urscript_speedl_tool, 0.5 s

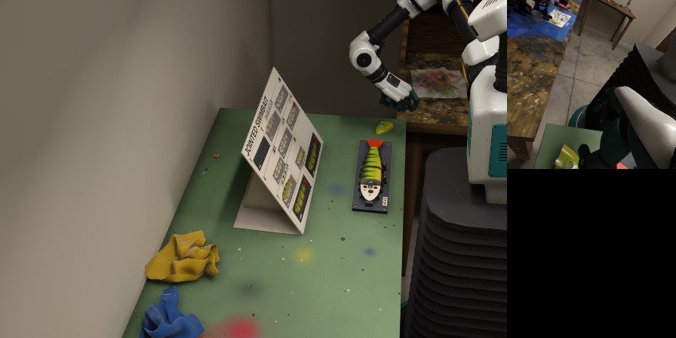R 393 1133 1681, 13 98 18, 88 -3 -48, 38, tips 14 10 115, 15 84 116, 6 43 74, -10 40 66, -21 39 60. Base. Camera 1226, -3 63 78, 100 5 0

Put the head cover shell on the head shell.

speedl(in_tool([-0.007, -0.026, 0.013, 0.00, -0.12, 0.05]), a=5)
rq_move(152)
set_thumb([0.000, 0.000, 0.000])
set_index([0.000, 0.000, 0.000])
set_middle([0.000, 0.000, 0.000])
set_ring([0.000, 0.000, 0.000])
set_little([0.000, 0.000, 0.000])
set_base([0.000, 0.000, 0.000])
